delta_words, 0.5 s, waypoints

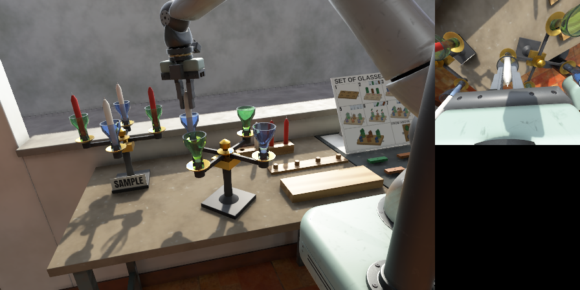R -100 198 760, 2 100 -2, 94 -3 -33, 17. Base. Camera 488, -3 40 92, 100 7 0

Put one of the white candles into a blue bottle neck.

R down 4 tipaway 0 open 23 B500500500
